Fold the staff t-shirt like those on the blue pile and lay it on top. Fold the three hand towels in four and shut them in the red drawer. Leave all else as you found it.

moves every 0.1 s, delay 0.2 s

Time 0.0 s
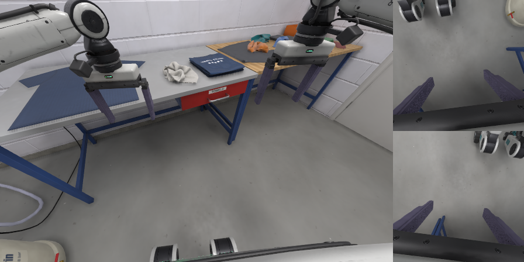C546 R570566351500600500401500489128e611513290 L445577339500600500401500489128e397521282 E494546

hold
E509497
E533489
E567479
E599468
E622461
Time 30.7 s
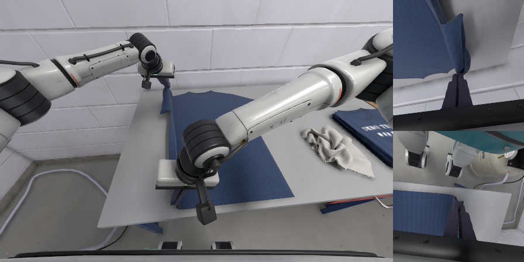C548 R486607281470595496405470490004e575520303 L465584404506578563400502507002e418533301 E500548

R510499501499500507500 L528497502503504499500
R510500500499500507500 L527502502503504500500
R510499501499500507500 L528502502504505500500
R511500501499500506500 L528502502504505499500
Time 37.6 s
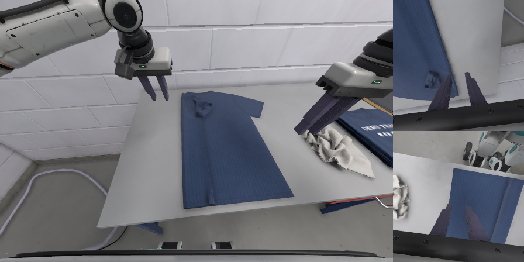C548 R582570318491600499401491489034e631517259 L463568353500594534400502495034e400522291 E500548

R527497514501500494500 L461498491495497501500
R521498511501500495500 L470499494496497501500
R515499508 L478500496
R508499504 L488500498499499500500
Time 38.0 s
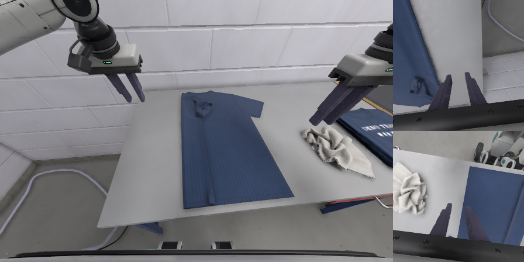C548 R593568323498600499401498489034e631517260 L447567349498596528400500491034e392523286 E500548

R503500501500500499500 L496500499
hold
hold
B499500500
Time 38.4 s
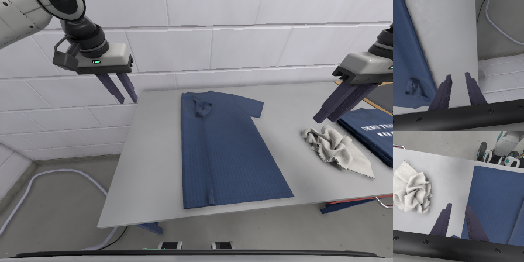C548 R596568325500600500401500489034e630517260 L442567348498596526401500490034e389524283 E500548

B494500502
B485500504
B473500506
B463500509
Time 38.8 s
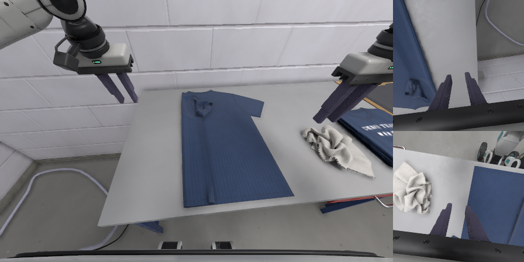C548 R596568325500600499401500489034e630517260 L442568348497597526401500490034e389523283 E500548

B454499512
R500499499 B446499513
B440499514
B437499516
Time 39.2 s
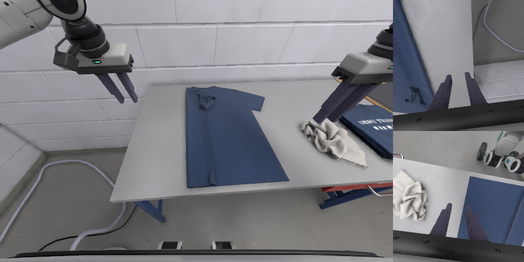C548 R596568325500600499401500489034e631517263 L442567348498597526401500490034e390523286 E500548

B435499516
B435499516
R500500500 B437499516
B440499515
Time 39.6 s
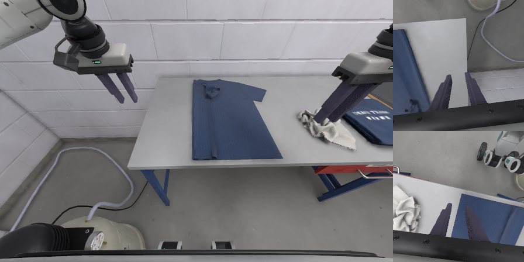C548 R596568325500600500401500489034e631517263 L442567348498596526401500490034e390523287 E500548

B445500513
B453500512
B462500510
B471499507
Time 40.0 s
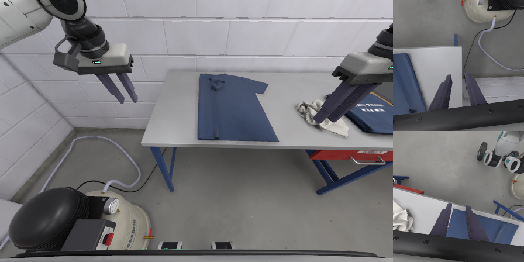C548 R596567325500600500401500489034e630517261 L442567348498596527401500490034e389524284 E500548

B481500504
hold
B500500497
B503500491
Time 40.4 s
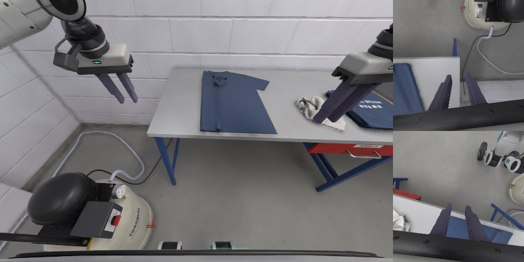C548 R596567325500600500401500489034e630517261 L442567348498596527401500490034e389524284 E500548

B504500483
B505500475
L501500500 B506499468
R501500500 B508499462
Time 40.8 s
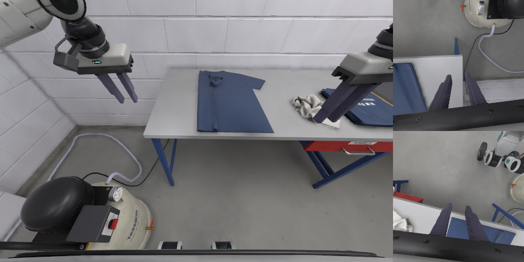C548 R596567325500600500401500489034e630517262 L442567348498596526401500490034e389524282 E500548

B510500455
R501500499500501500500 L501500501 B511500449
B512499443
B514499438
